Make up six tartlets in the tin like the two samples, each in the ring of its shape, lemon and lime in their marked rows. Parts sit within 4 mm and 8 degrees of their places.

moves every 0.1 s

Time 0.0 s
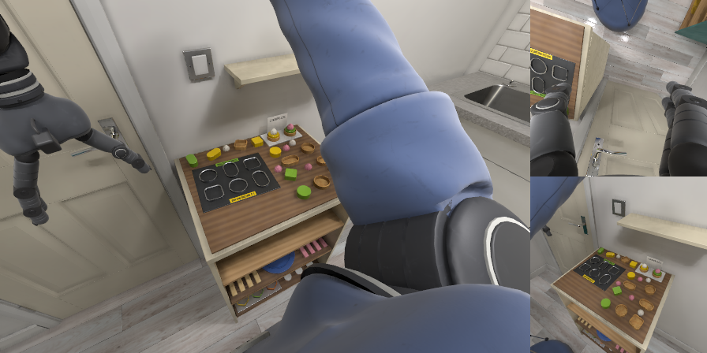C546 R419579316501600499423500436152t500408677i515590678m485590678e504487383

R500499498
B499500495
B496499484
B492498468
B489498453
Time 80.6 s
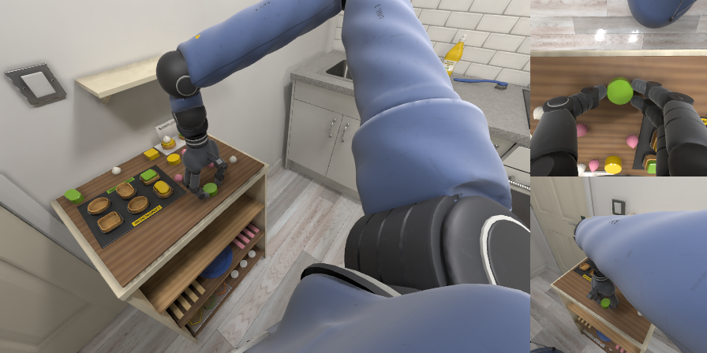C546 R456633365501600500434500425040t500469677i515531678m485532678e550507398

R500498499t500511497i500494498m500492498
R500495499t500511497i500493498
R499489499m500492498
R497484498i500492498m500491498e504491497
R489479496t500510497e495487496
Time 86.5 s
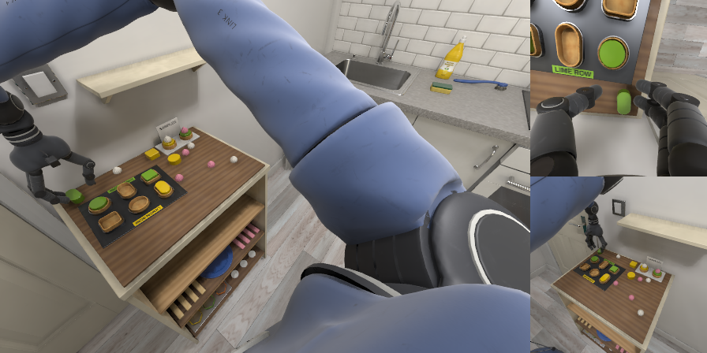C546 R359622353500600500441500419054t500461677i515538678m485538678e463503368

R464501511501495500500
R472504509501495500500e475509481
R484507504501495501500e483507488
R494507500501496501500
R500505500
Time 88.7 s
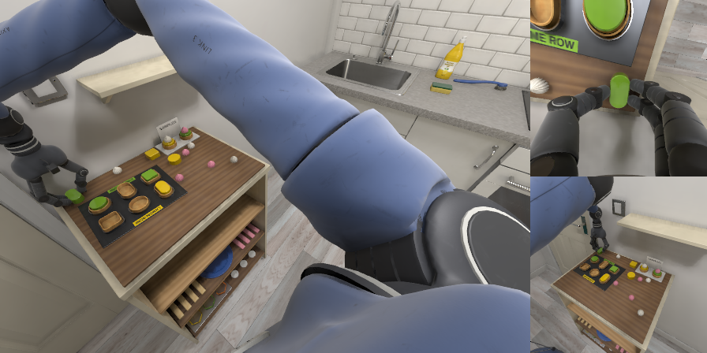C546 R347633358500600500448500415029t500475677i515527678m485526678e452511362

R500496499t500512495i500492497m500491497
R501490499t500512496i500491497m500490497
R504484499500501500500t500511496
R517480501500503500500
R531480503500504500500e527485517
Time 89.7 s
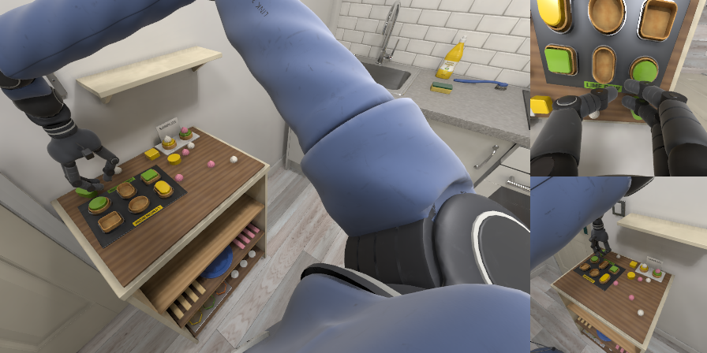C546 R378622362498600501438500421007t500487673i515518676m485516676e479500378

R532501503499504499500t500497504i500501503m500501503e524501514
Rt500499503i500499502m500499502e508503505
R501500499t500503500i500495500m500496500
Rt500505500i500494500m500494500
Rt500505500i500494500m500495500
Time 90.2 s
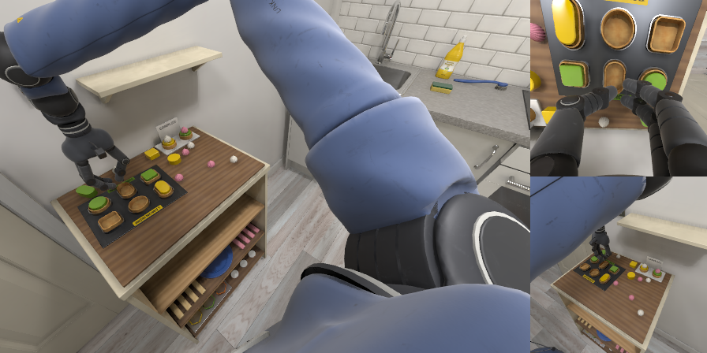C546 R383622363499600500436500423006t500486676i515516678m485514678e486500381

Rt500505500i500495500m500495500
R497497499500499500500t500490500i500507500m500508500
R490494498500496500500t500480500i500517500m500518500
R479493498500492500500t500473500i500524500m500524500
R467495498501488500500i500519500m500519500
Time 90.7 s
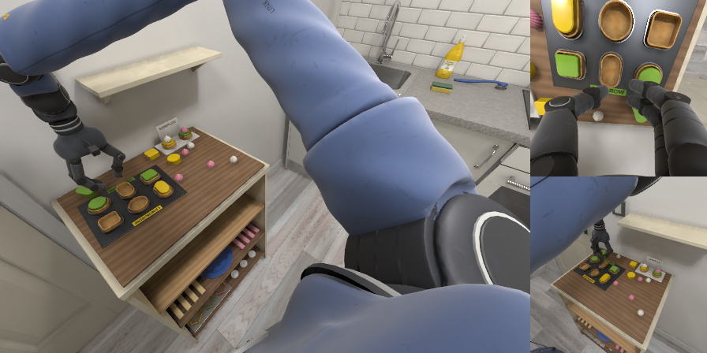C546 R377621363499600500443499418039t500468677i515530678m485530678e482499379

R458498498501486500500
R454500497500485499500t500496500e457504474
R456502498500485500500e459505474
R462505498501485500500
R474508499501487500500
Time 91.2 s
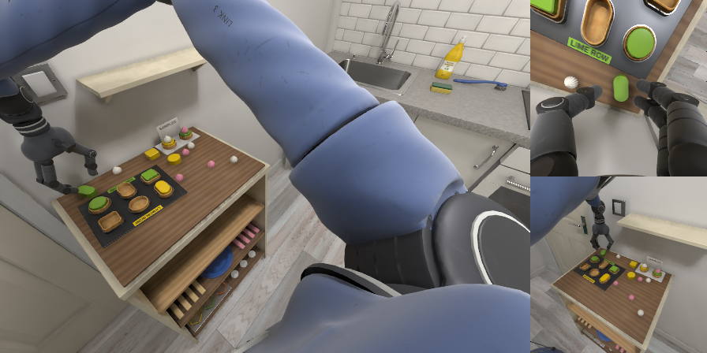C546 R357622363500600500464500407053t500461677i515538678m485537678e463500367

R487509499501489501500
R497507499501492501500
R500503499
R500501498
hold
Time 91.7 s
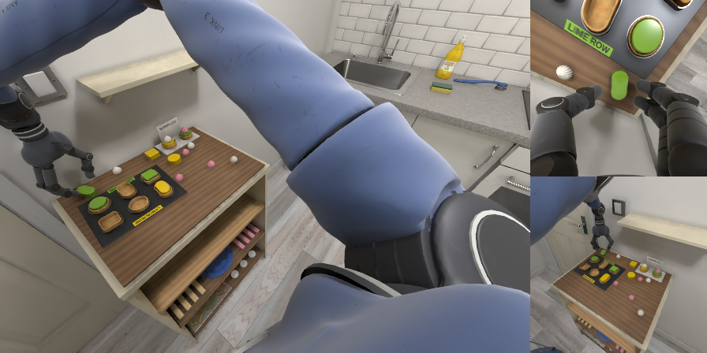C546 R354626362500600500476500403053t500461677i515538678m485537678e459502364

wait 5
R499499498
hold
hold
hold
R500504499t500505500i500495500m500494500
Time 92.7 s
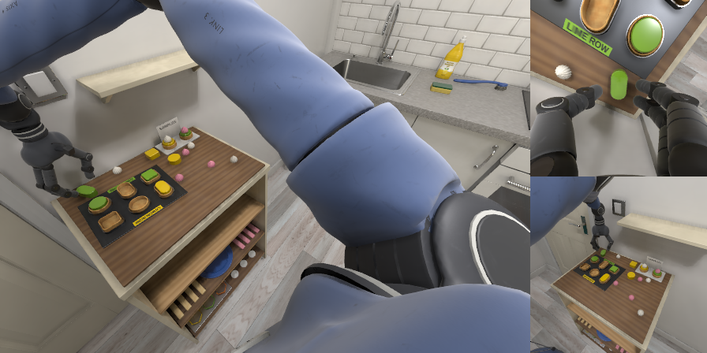C546 R354626362500600500475500403053t500461677i515538678m485537678e459502364

R500510498500501500500
R500514498t500505500i500494500
R500514499t500505500i500494500m500495500
R500511499t500505500i500495500m500495500
R500506499t500505500i500494500m500495500
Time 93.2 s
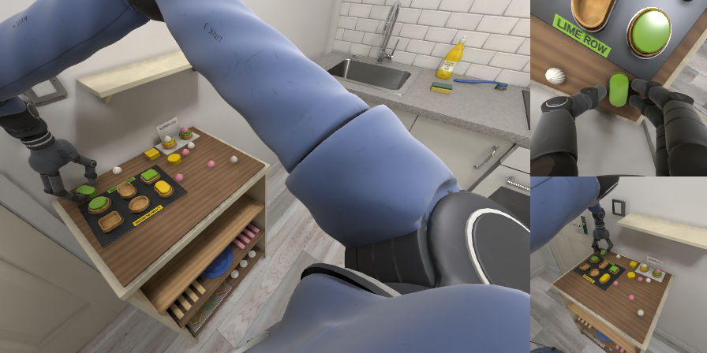C546 R354632362500600500475500403040t500468677i515531678m485530678e458507366

R500502498t500505500i500494500m500495500
Rt500505500i500494500m500495500
Rt500505500i500494500m500494500
Rt500502499i500498499m500498499
R500498499t500506498i500496498m500496498
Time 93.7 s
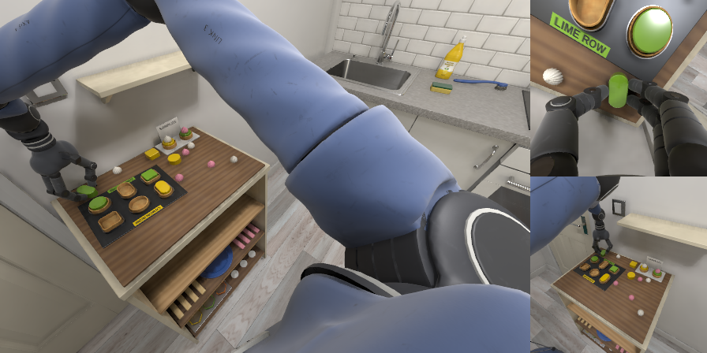C546 R354633362500600500475500403030t500472677i515525679m485525679e457507366

R500496499t500510496i500493497m500493497
R501491499t500512496i500492497m500492497
R503486498500501500500i500492498
R513481499500506500500m500492498e512490505
R524479499500511500500e523488512
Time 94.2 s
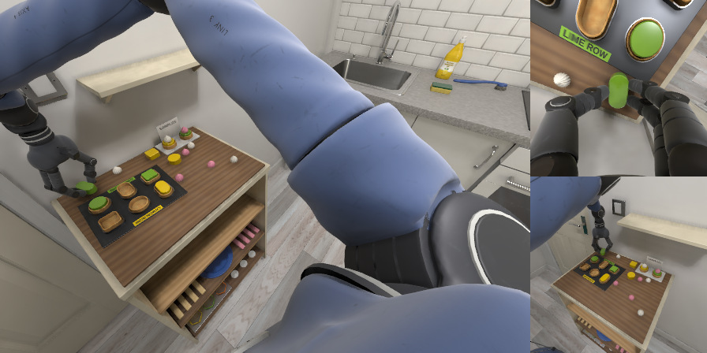C546 R356628362500600500471500404028t500474676i515524678m485524678e461504367

R536481500500513500500e532489519
R543486500500514500500e536493522
R546490501500514500500e539495523
R546494500500514500500e537498522
R540498500500514499500e532501519
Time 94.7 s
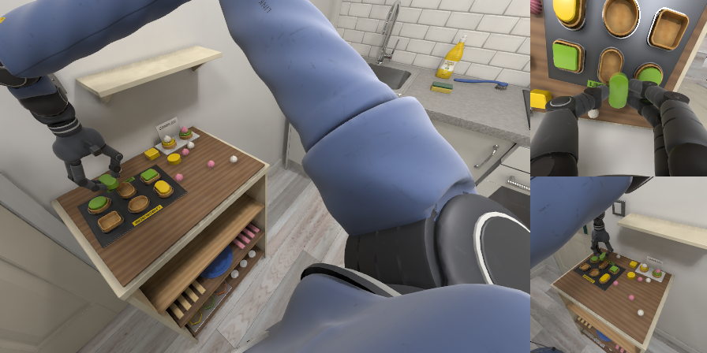C546 R377622363499600501449500414028t500474676i515524678m485524678e480498378

R532502499500514499500e524505516
R519506499499512499500e513508511
R508507499499509499500
R502506499500505499500
R500502498
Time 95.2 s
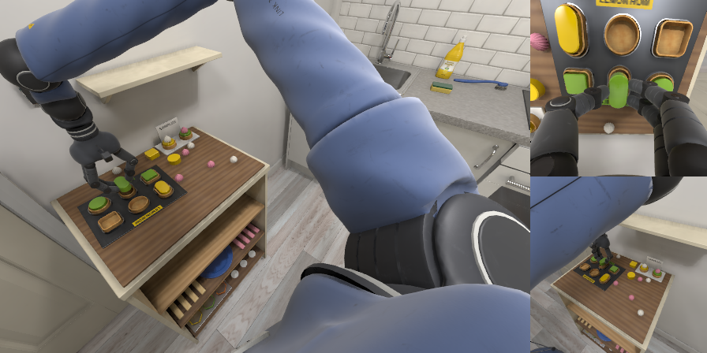C546 R387625363500600501433501425028t500474676i515524678m485524678e487501383

hold
hold
R499503498500499500500
R499508498
R499510498
R499508499
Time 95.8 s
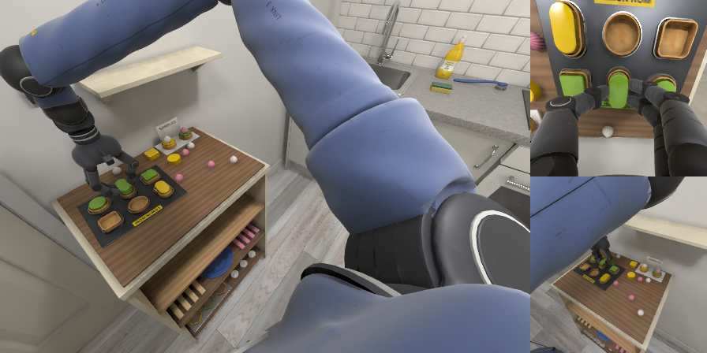C546 R386628363500600501434501425028t500474676i515524678m485524678e486503383

R500506499
R500504498
hold
R500500499
hold
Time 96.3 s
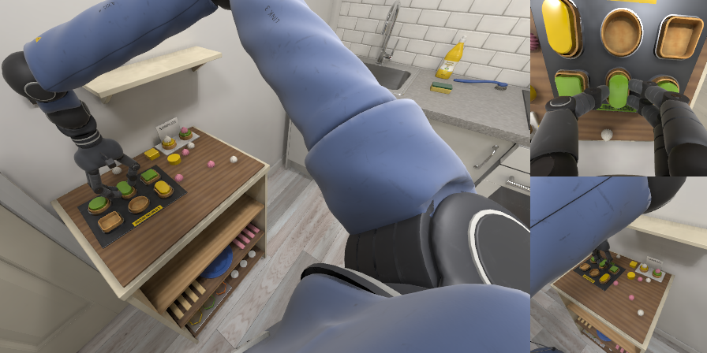C546 R386630363500600501434501425028t500474676i515524678m485524678e486504384

hold
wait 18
R500500498t500507498i500494498m500494498
Rt500502500i500499500m500499500
Rt500499500i500501500m500501500
Rt500498500i500503500m500503500
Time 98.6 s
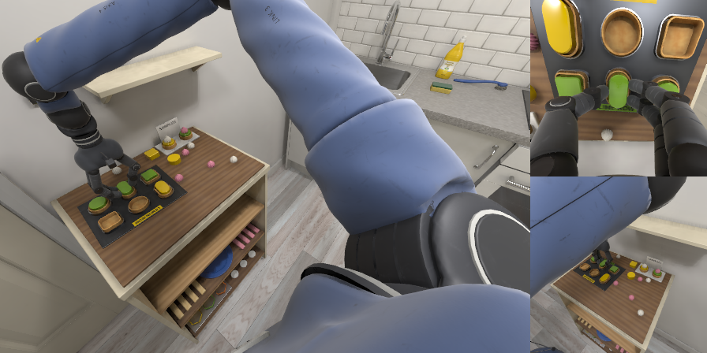C546 R386630363500600501434501425031t500472677i515525678m485526678e486504384

R500496499t500497500i500504500m500504500
R501491500501502501500t500495500i500506500m500506500
R505484505501507503500t500488500i500512500m500512500
R510481513502512504500
R517484524503514504500e529495510
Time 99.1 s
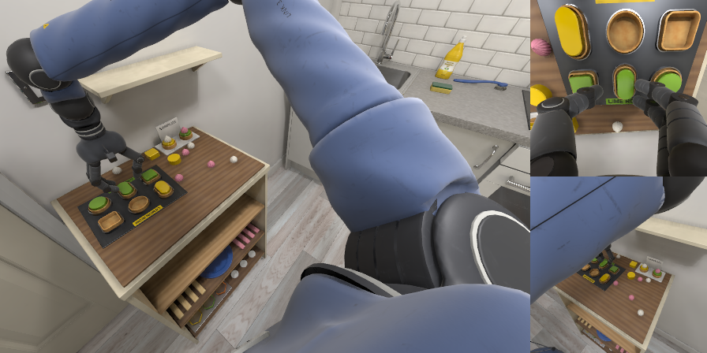C546 R389625367496600503426499433054t500461677i515537678m485537678e492503386

R522489533503515504500e533497512
R526493537503516504500e536502514
R526495538504516504500e535503513
R526496537505516504500e533504511
R525496536505516504500e531504510
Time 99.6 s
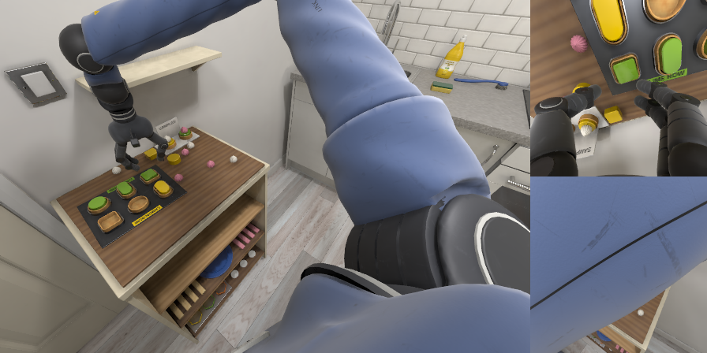C546 R402622387491599512410497457057t500459677i515539678m485539678e510501391

R525497536505516503500e529504509
R525499536505516503500e525505508
R522502532506516503500
R517505525506515502500
R510507513505512502500
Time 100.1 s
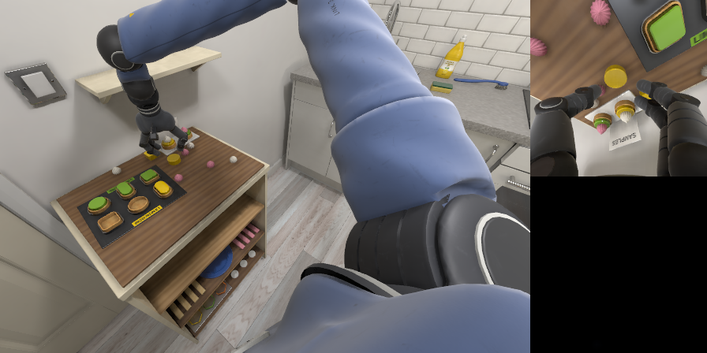C546 R413623404491597523401494484057t500459677i515539678m485539678e522504395

R504507504504509501500
R501504499503505501500
R500501498501502500500
R500500499
hold
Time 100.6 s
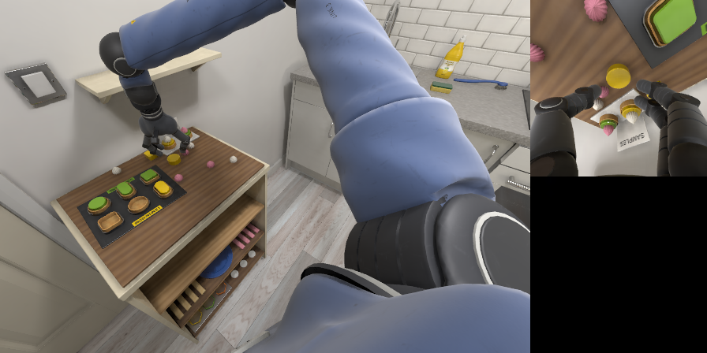C546 R413626405491596526401494490057t500459677i515539678m485539678e521505396

hold
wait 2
R500503497
R500509497
R500513497e496508502
R500513498
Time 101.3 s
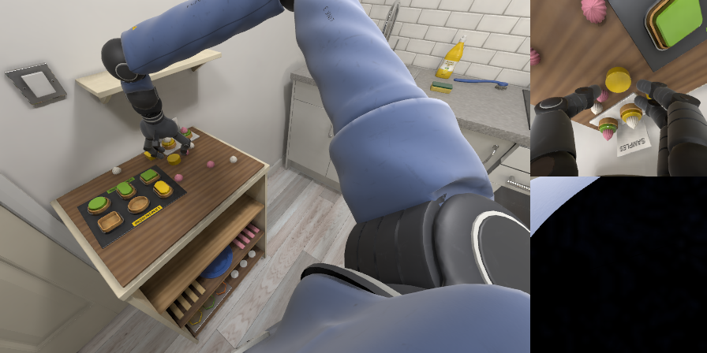C546 R413629405491596526401494490057t500459677i515539678m485539678e520507396

R500509498
R500505498
R500502499
hold
hold
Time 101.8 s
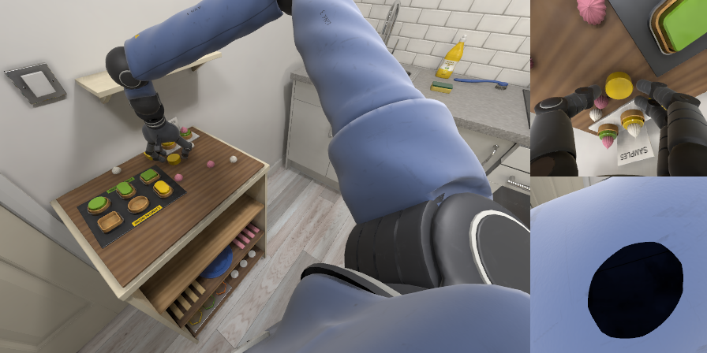C546 R413633405491596526401494490057t500459677i515539678m485539678e519509397

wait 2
Rt500507500i500494500
hold
Ri500492499
Rt500502500i500492498
Ri500492498
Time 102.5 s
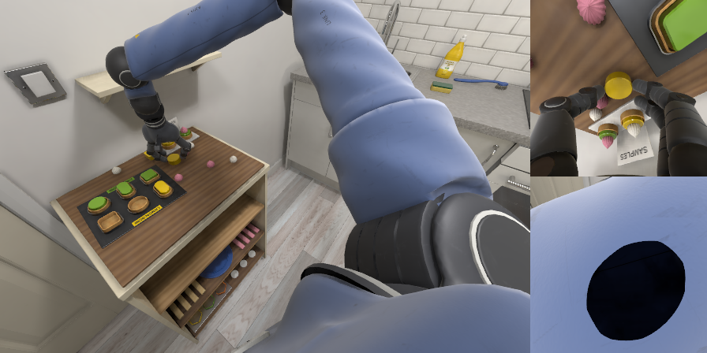C546 R413633405491596526401494490047t500466677i515531677m485539678e519509397

Ri500492498
Ri500492498
Rt500503499i500492498
Rt500504499
Rt500506498
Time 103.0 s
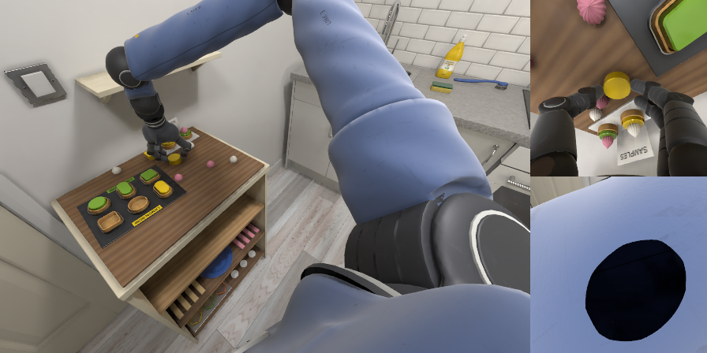C546 R413633405491596526401494490047t500464677i515528677m485539678e519509397

Rt500508498
hold
R500497498
R500493498
R499487498
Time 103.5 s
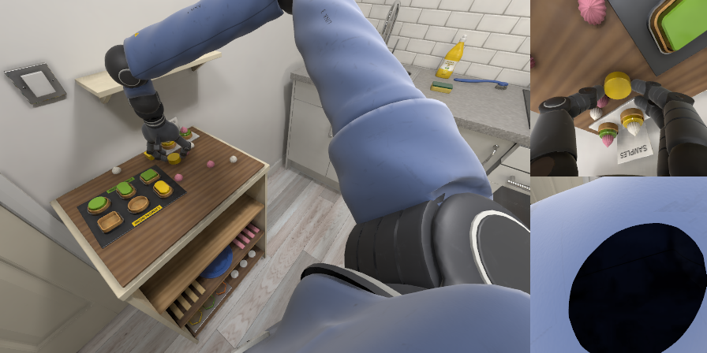C546 R414632404491596526401494490046t500466676i515529677m485539678e520508396

R498479492
R497475483e498486494
R494479468e490485492
R490486455501500500500
R488493448
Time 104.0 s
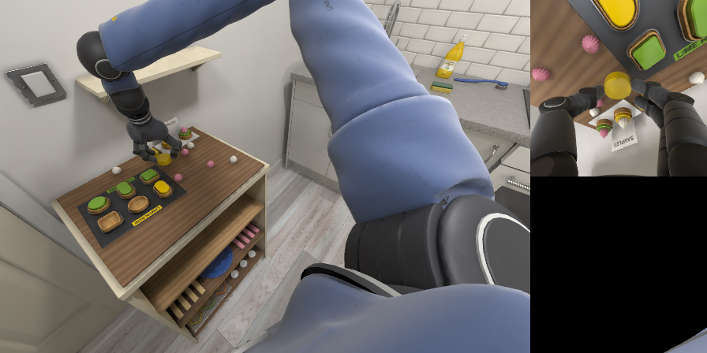C546 R411622393491596527401493490046t500466676i515529677m485539678e516501393

R488495447
R489496447e472490488
R489496447e468476479
R489496447e467476477
R490497447e470487482
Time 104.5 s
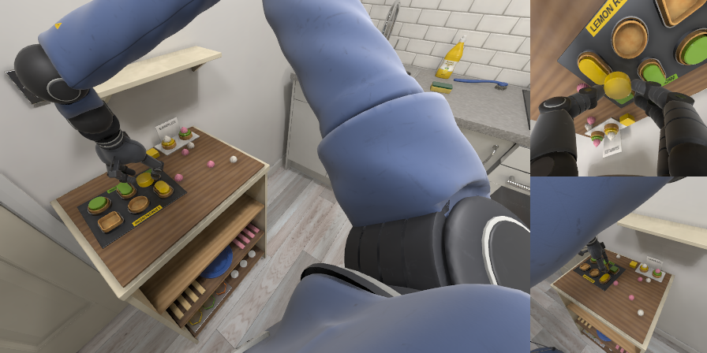C546 R405621366491596528401494490046t500466676i515529677m485539678e500492384

R491500453e473497488
R492504463e477501491
R495507477
R498508489
R499505496
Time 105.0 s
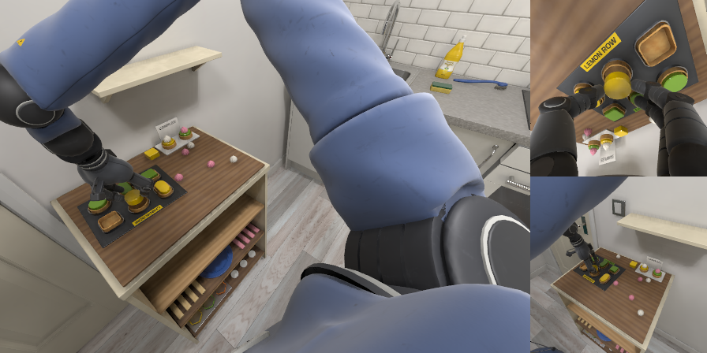C546 R402624350492596527401494490046t500466676i515529677m485539678e489492379

hold
R500500499
hold
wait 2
R501502499
R501507499
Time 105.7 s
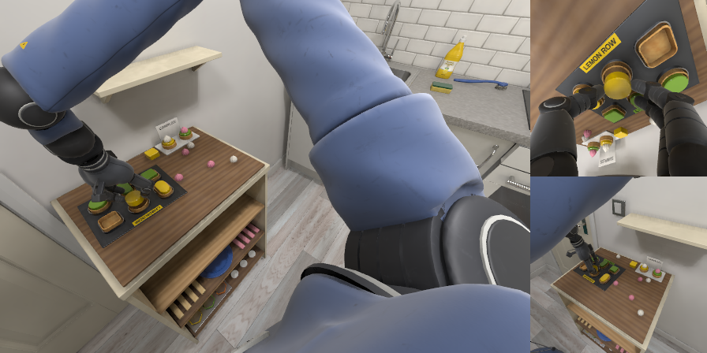C546 R402625350492596527401494490046t500466676i515529677m485539678e489493380

R501509499
R500509499
R500506499
R500504499
hold
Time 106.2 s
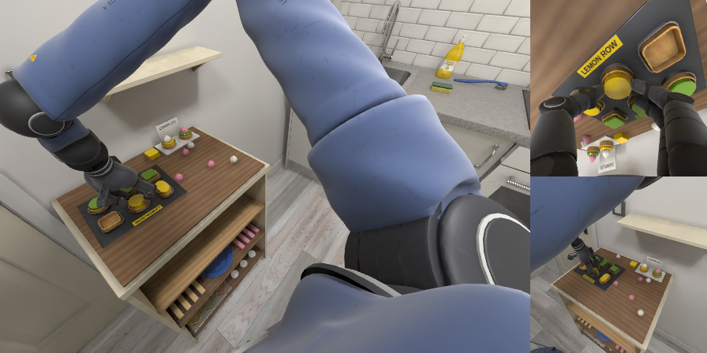C546 R403630350492596527401494490046t500466676i515529677m485539678e488496381

hold
hold
R500500498t500500501i500496499
Rt500499500i500499500
R500500499t500499500i500502500m500502500
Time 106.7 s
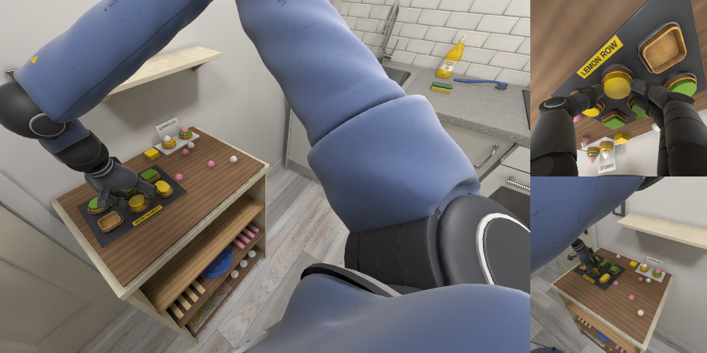C546 R403630350491596527401494490048t500464677i515529677m485539678e487496381

R500499499t500498499i500503500m500503500
R500495499t500498499i500504500m500503500
R499490500501502501500t500498500m500500501
R498484507503507501500t500498500i500505500m500498500e500490495
R496481517504513501500i500505501m500497500e496489492
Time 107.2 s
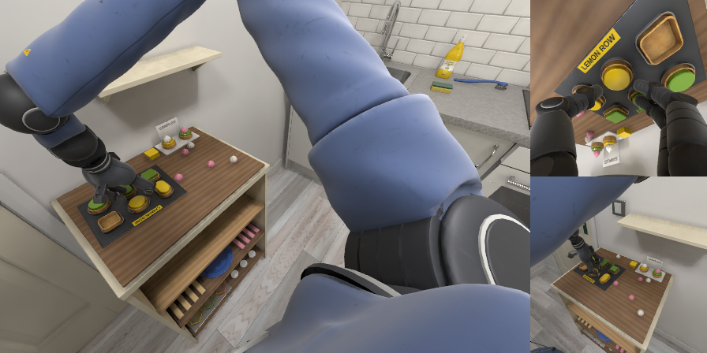C546 R402626353492595530400493496053t500461676i515534677m485540679e488494380

R492485529505517501500e493483487
R491491540506518501500t500499500i500503501e489483484
R489494545506518501500e488490488
R490495546506518501500e487502494
R490496545506517500500e484508496
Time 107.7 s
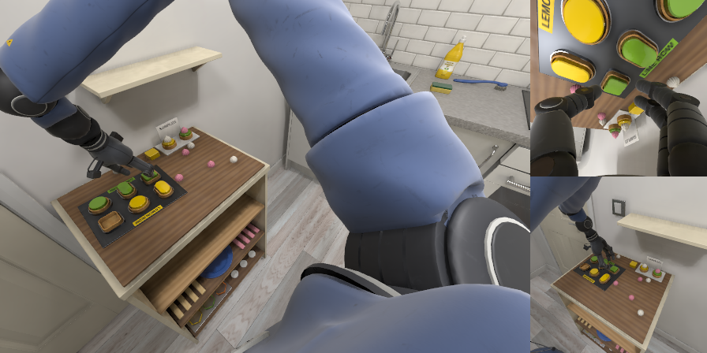C546 R398622375503592539405491528055t500460676i515538678m485539678e483488374

R489496545507517500500e481511495
R489497545507518499500e477510492
R489499545507518499500e470503482
R489498546507517498500e468505481
R489498544507517498500e468515486
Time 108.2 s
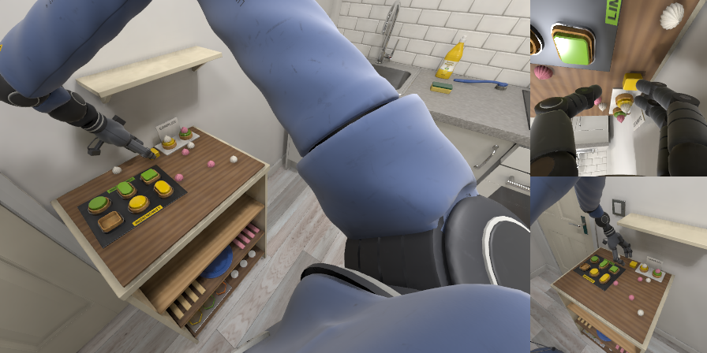C546 R392621400519587545418489556055t500460676i515538678m485539678e471490367

R491502539506517498500e468525491
R493506532506517498500e466528490
R495508519505514498500
R497507507504510498500
R499505500503505498500
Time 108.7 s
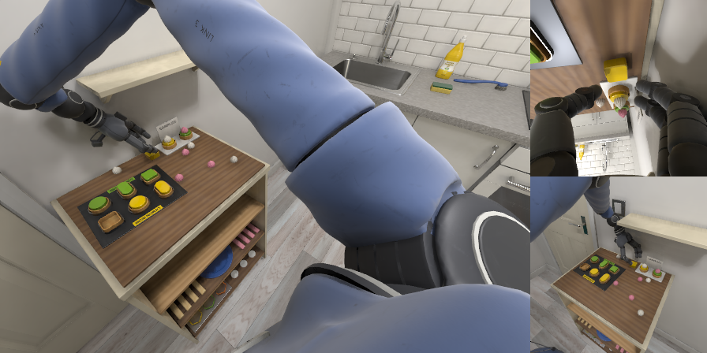C546 R390625412533583544434487574055t500460676i515538678m485539678e458501363

R500502499502502499500
hold
hold
hold
R500499498
R500500498
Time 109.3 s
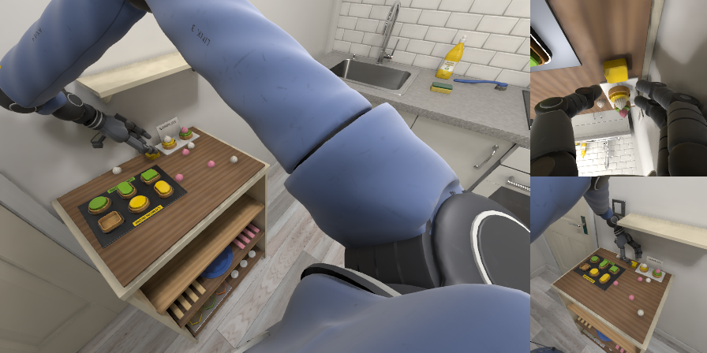C546 R390625412534583545435486574055t500460676i515538678m485539678e456503362

R500505497
R501511497500501500500
R501514497
R500513498
R500510498
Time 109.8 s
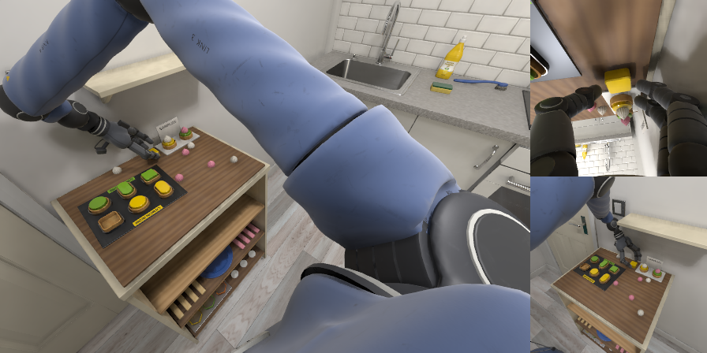C546 R390632411534583545435487575055t500460676i515538678m485539678e455507363

R500507498
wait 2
R500498499
hold
Rt500507501i500495501
Ri500493500
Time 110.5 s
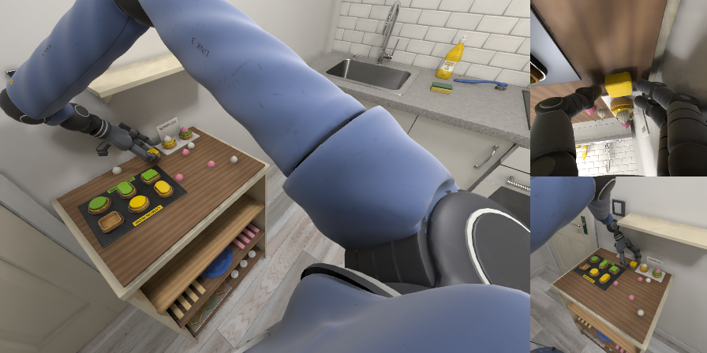C546 R390633411534583545435487575054t500461677i515537678m485539678e454508364

Rt500507500i500492498
Rt500505499i500492498
Ri500492498
Rt500502500i500492498
Rt500503500i500492498
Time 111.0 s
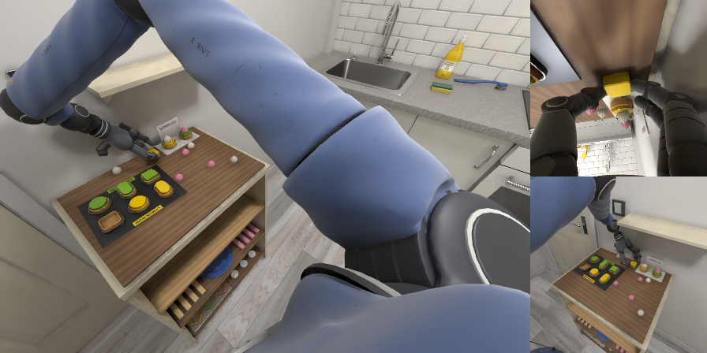C546 R390633411534583545435487575042t500468677i515528677m485539678e454508363

Rt500504500i500492498
Rt500507500
Rt500508499
Rt500509498
Rt500509497
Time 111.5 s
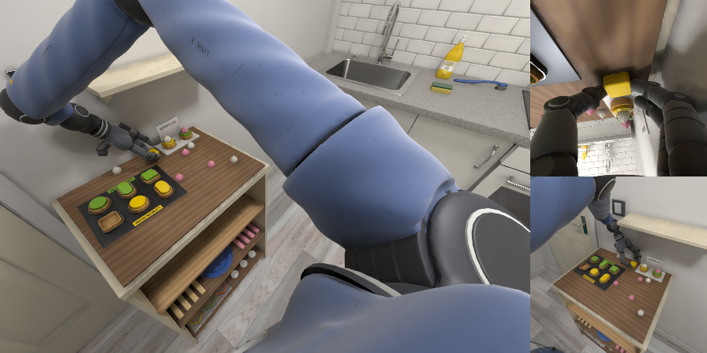C546 R390633411534583545435487575041t500470677i515528677m485539678e454508364

hold
hold
R500494499
R500489498500498500500
R500481495500492500500e508483498
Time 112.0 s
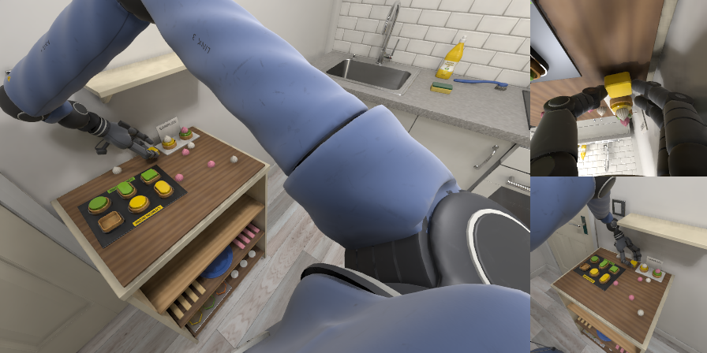C546 R390632411534583545434487574040t500471677i515529677m485539678e455507363

R501476490500486500500
R501478477500482501500
R501487464500481501500
R500493457500481500500e511479496
R499495456500481500500e508481494
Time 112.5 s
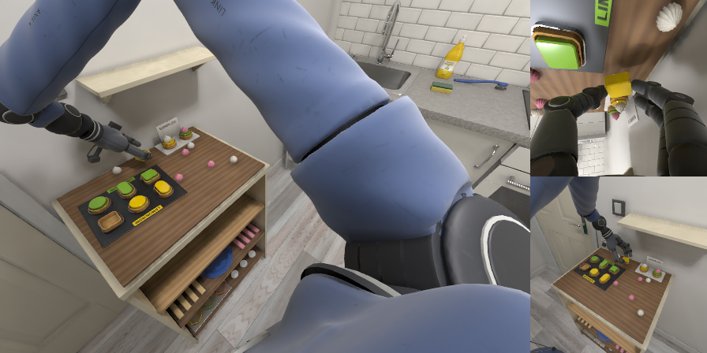C546 R390623396516582554413486548040t500471677i515529677m485539678e463492362

R500495457500481500500e509483495
R501496457499481500500e509485497
R500496457499481500500
R500496457499481500500
R500497457500481500500
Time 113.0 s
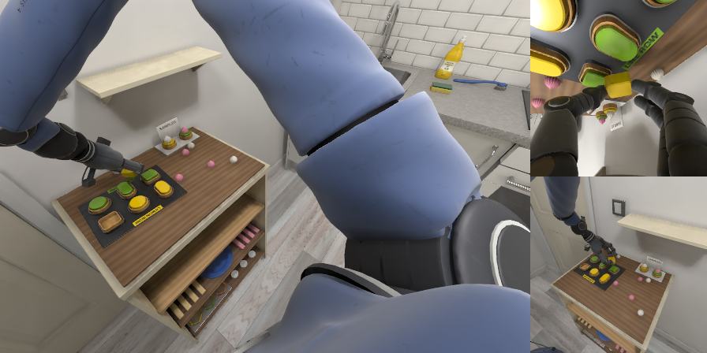C546 R389622374496582557402485514040t500471677i515529677m485539678e468483359

R501497457500481500500e506489495
R500497456499481499500
R500497457499481500500
R501497458500481500500
R501499458500480500500e504494499
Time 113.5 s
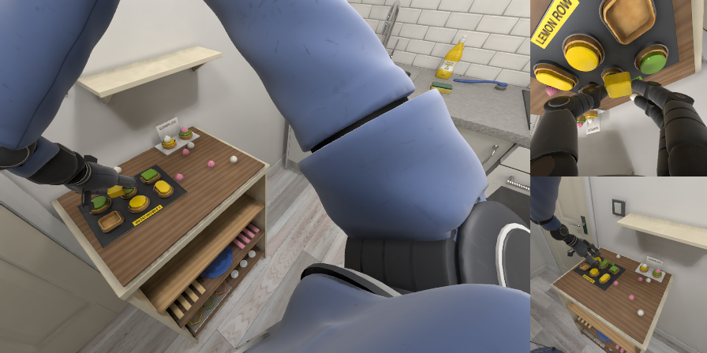C546 R389621355479582553403485483040t500471677i515529677m485539678e470477357

R500499458499480500500e504495498
R499499458499481500500
R500502463499481500500
R500505471500481500500
R501507483500484500500
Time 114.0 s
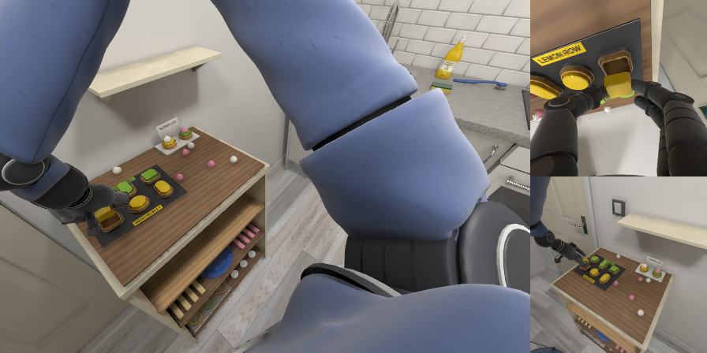C546 R389623334461582541416486448040t500471677i515529677m485539678e472476357

R501507492499488500500
R500504498499494500500
R500502499
R500500498500499500500
R500499498
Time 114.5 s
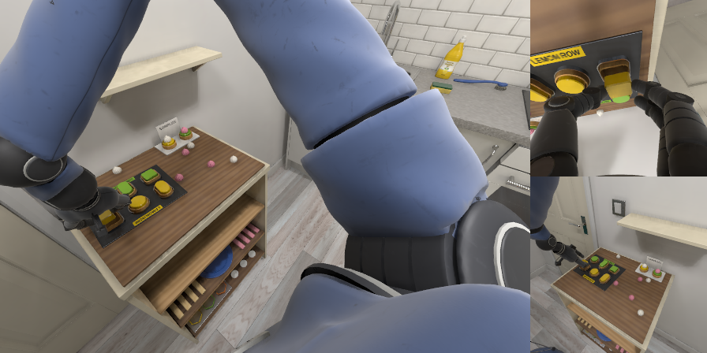C546 R389625333457582537421485441040t500471677i515529677m485539678e475478362

hold
hold
R501502500500503500500e495501497
R502505501500505500500
R501507500
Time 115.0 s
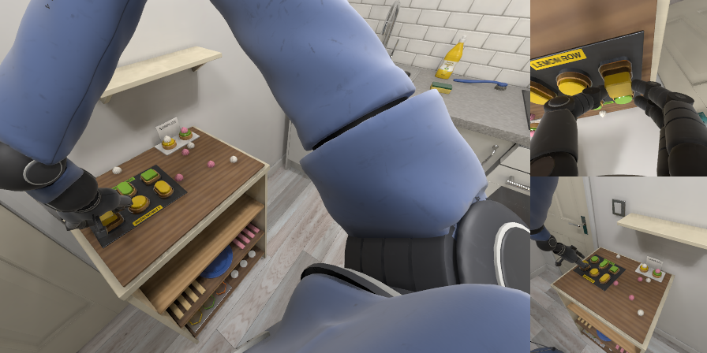C546 R389626334458582538419485444040t500471677i515529677m485539678e473478360

R500508499
R500508499
R500506499
hold
R500500498
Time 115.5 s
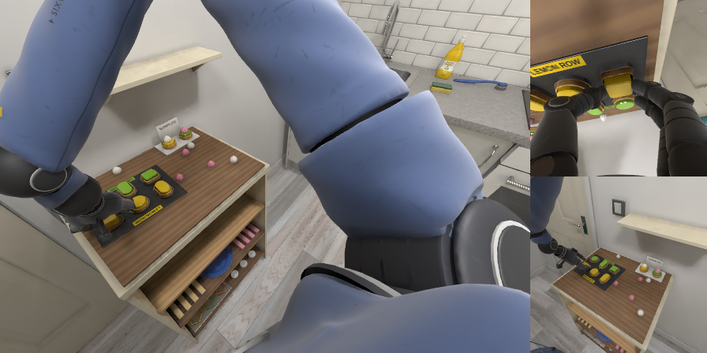C546 R390630334459583539418485444040t500471677i515529677m485539678e471481361

hold
hold
Rt500499500i500493498
R500500499i500498500
Ri500501500m500501500
R500499499t500499500i500503500m500503500
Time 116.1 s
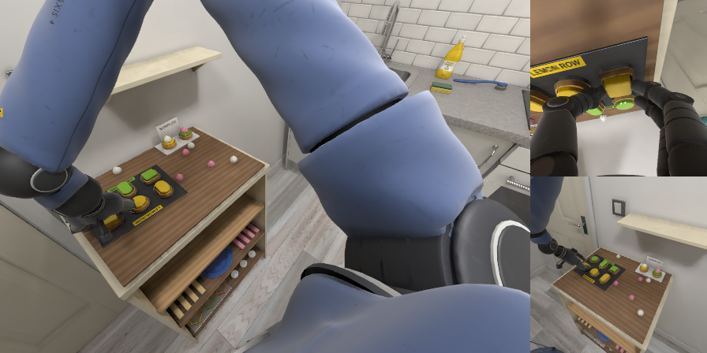C546 R390630334459582539418485444042t500469677i515529677m485539678e471482361

R500494499t500498500i500504500m500504500
R499488498t500496500i500504500m500505500
R500478498t500489500i500509501m500507500e511486496
R500473498m500503500e515481495
R500474499i500506501m500499500
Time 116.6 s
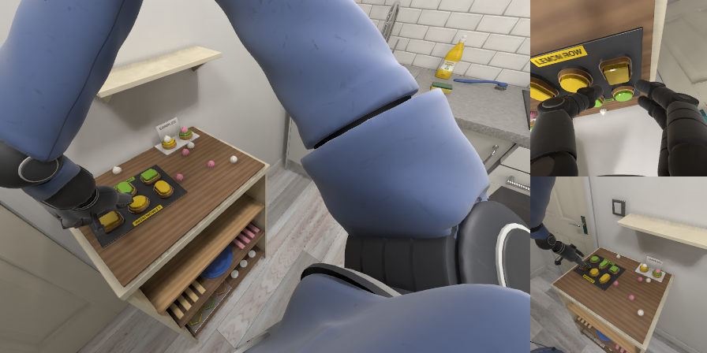C546 R390623334459582539418485444059t500460677i515538678m485546678e475475359

R500480499i500503500m500495500
R499489499
R499496499
hold
hold
